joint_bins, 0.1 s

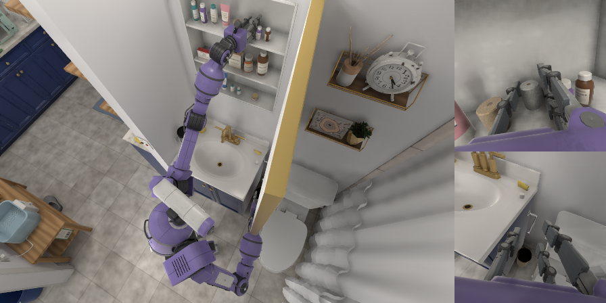R joints 42 37 -36 113 -132 47 -6, 539 77 925, 42 74 -53, 87 -50 -1, 42. L joints 141 73 -44 32 -147 59 8, 662 651 1765, 82 57 -3, 57 -82 0, 42. Torso joints 486. Camera 291 -248 2448, 8 42 -90, 95 -30 -6

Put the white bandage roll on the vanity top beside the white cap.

128 128 128 128 128 128 128 83 128 128 128 129 128 128 128 84 128
